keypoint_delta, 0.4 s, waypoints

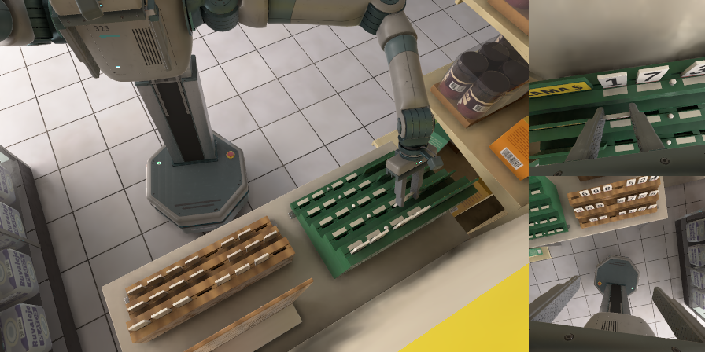R -253 507 477, 0 100 0, -99 0 -14, 128. L 427 909 365, 21 90 -38, -88 0 -48, 43. Base. Camera 1150, 1 90 43, 100 -1 0

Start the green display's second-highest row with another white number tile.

R500500500500500500500500500 L499502499509500505491500496 B500500500
